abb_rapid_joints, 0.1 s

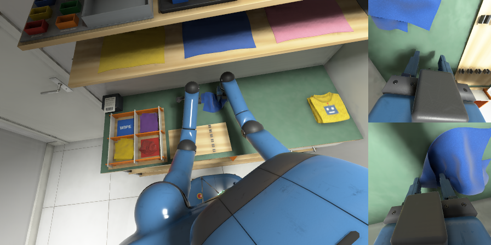R joints -11 45 52 0 -98 -158, 673 -106 30, 0 0 -100, 19 98 0, 50. L joints -13 36 75 0 -111 -87, 621 93 63, 0 0 -100, -99 17 0, 50. Torso joints 594. Base. Camera 112 103 1044, 39 6 -92, -10 -99 -11
T_ROB_R: MoveAbsJ [-10.5,45.3,52.1,-0.1,-97.5,-158.3], vmax, fine, tool0;
T_ROB_R: g_MoveTo 49.7;
T_ROB_L: MoveAbsJ [-12.8,36.3,74.6,0.0,-110.9,-86.9], vmax, fine, tool0;
T_ROB_L: g_MoveTo 49.7;
Set_torso [594.3];
Set_base [0.0,0.0,0.0];

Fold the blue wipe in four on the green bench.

T_ROB_R: MoveAbsJ [-10.5,45.1,51.9,-0.1,-97.1,-158.3], vmax, fine, tool0;
Set_base [0.0,0.1,0.0];
